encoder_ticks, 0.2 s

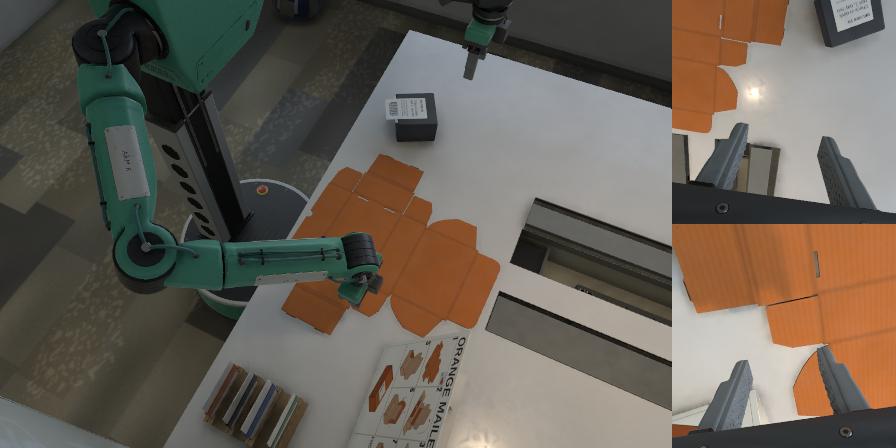R joints 73 46 -94 85 84 -69 40, 635 -281 119, 1 11 -99, 0 99 11, 56. L joints 103 36 -97 87 101 -90 51, 654 189 398, -1 -2 -100, 0 100 -2, 60. Torso joints 865. Base. Camera 843 -704 1218, -27 43 -86, 87 49 -3
2880,2569,980,3018,3001,1267,2502,56,3216,2454,948,3034,3199,1019,2624,60,865,0,0,2048

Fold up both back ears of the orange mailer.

2871,2564,979,3009,2997,1275,2499,40,3163,2435,942,3058,3165,1077,2664,40,865,0,0,2048
